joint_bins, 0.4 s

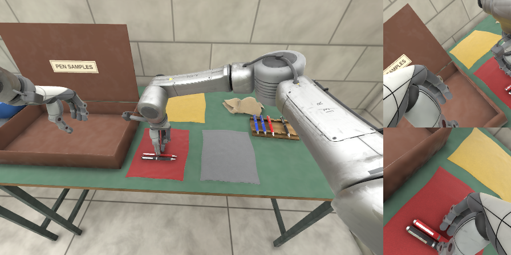R joints 90 25 -89 80 -98 73 -96, 566 67 851, -42 7 -91, 89 -16 -42, 20, tips 16 32 134, 26 69 135, 7 69 135, -11 43 71. L joints 73 90 -63 116 -97 58 -146, 552 292 1032, 0 0 -100, -97 26 0, 39, tips 14 -23 134, 25 -78 136, 6 -78 135, -11 -79 131. Torso joints 667. Base. Camera 135 -9 1372, 72 -9 -69, -12 -99 0

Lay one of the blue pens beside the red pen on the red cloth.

134 139 132 135 134 135 129 50 128 128 128 128 128 128 128 128 128 128 128 129 128 128 128 128 128 128 128 97 128 128 128 128 128 128 128 128 128 128 128 128 128 128 128 128
